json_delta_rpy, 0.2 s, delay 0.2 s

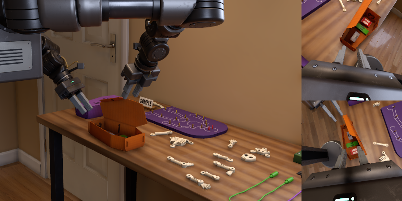R 470 -84 984, 0 56 -83, 100 0 0, 32. L 421 121 887, 34 -58 -74, -85 -52 1, 35. Base. Camera -293 -1142 1328, 60 75 -27, 79 -62 3

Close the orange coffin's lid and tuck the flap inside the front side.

{"right": {"position": {"x": 20.1, "y": 40.7, "z": 0.2}, "rotation": {"roll": 0.3, "pitch": 0.0, "yaw": 4.4}}, "left": {"position": {"x": 7.0, "y": 2.9, "z": -11.6}, "rotation": {"roll": -3.7, "pitch": -1.3, "yaw": -6.0}}}
